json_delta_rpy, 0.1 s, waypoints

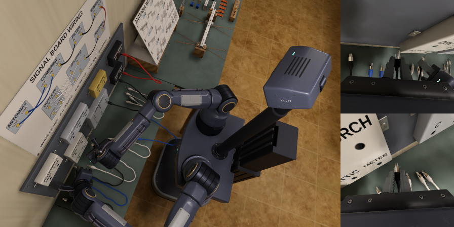R 566 202 896, 52 -26 -82, -45 -89 -1, 12. L 577 328 928, 51 -47 -72, -15 -87 47, 12. Base. Camera 286 410 1985, 0 -43 -91, -94 -31 15

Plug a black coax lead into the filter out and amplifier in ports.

{"right": {"position": {"x": -9.0, "y": -57.7, "z": 52.3}, "rotation": {"roll": -0.3, "pitch": -0.2, "yaw": 4.8}, "grip": 0.00}, "left": {"position": {"x": -9.1, "y": -56.8, "z": 43.4}, "rotation": {"roll": 3.1, "pitch": -0.8, "yaw": 1.4}, "grip": 0.00}, "base": {"forward": 0.0, "left": 0.8, "turn_left": 0.0}}
